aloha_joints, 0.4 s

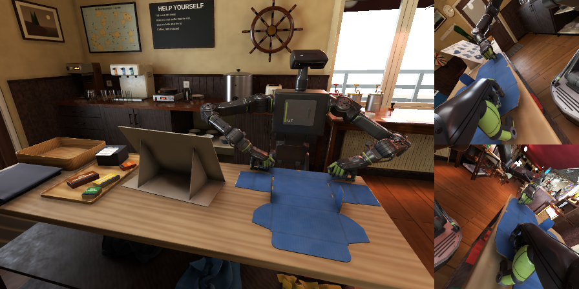R joints 77 65 -93 111 121 -49 -62, 386 -164 1, 0 18 -98, 1 98 18, 29, tips 16 17 106, 16 78 108, 6 44 75, -10 40 66, -21 39 59. L joints 33 53 -33 108 101 -76 -55, 392 178 1, -1 -18 -98, 0 98 -18, 28, tips 16 -17 106, 16 -78 107, 6 -44 74, -10 -40 66, -21 -39 60. Torso joints 332. Base. Camera 1386 -122 518, -90 -25 -36, -26 97 -1
[0.583, 0.927, -0.580, 1.880, 1.770, -1.329, -0.961, 0.30, 0.016, -0.017, 0.106, 0.016, -0.078, 0.107, 0.006, -0.044, 0.074, -0.010, -0.040, 0.066, -0.021, -0.039, 0.060, 1.349, 1.132, -1.615, 1.933, 2.120, -0.847, -1.085, 0.30, 0.016, 0.017, 0.106, 0.016, 0.078, 0.108, 0.006, 0.044, 0.075, -0.010, 0.040, 0.066, -0.021, 0.039, 0.059, 0.332, 0.000, 0.000, 0.000]

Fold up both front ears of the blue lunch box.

[0.619, 0.883, -0.564, 1.912, 1.804, -1.320, -0.889, 0.31, 0.016, -0.017, 0.107, 0.016, -0.078, 0.107, 0.006, -0.044, 0.074, -0.010, -0.041, 0.066, -0.021, -0.039, 0.059, 1.362, 1.110, -1.564, 1.967, 2.162, -0.828, -1.039, 0.30, 0.016, 0.017, 0.107, 0.016, 0.078, 0.108, 0.006, 0.043, 0.074, -0.010, 0.040, 0.065, -0.021, 0.039, 0.060, 0.331, 0.000, 0.000, 0.000]
